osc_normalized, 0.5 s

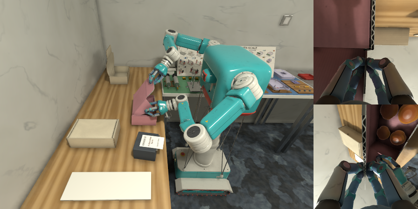R 475 41 238, 58 46 -68, -77 58 -26, 1, tips 0 -9 121, 6 0 122, 0 6 122, -9 0 122. L 499 156 112, 95 1 -32, -24 69 -69, 1, tips 0 7 122, 6 0 123, 0 -7 122, -8 0 122. Base. Camera 454 892 692, -1 -81 -59, -100 0 3

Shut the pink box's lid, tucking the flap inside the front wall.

[-0.017, -0.001, -0.123, 0.048, -0.580, 0.010, 1.00, 0.000, 0.000, 0.000, 0.000, 0.000, 0.000, 0.000, 0.000, 0.000, 0.000, 0.000, 0.000, 0.000, 0.000, 0.000, -0.001, -0.005, 0.001, 1.00, 0.000, 0.000, 0.000, 0.000, 0.000, 0.000, 0.000, 0.000, 0.000, 0.000, 0.000, 0.000, 0.000, 0.000, 0.000]
